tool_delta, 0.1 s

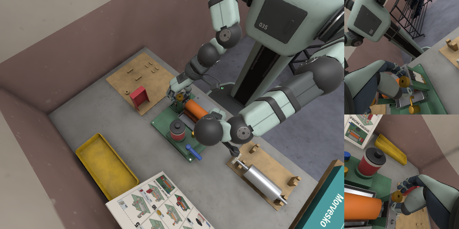R 3 565 341, 0 100 0, -97 0 -25, 35, tips 13 15 104, 20 63 105, 5 63 105, -8 34 55. L 124 569 218, -2 100 0, -48 -1 -88, 35, tips 13 -15 105, 20 -63 105, 5 -63 105, -8 -34 55. Base. Camera 715, -4 90 43, 100 5 0

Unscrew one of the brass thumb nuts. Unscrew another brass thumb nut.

R501499501500500512500t500500500i500499500m500500500r500500500 L499498498500501510501t500500500i500500500r500500499 B500500500
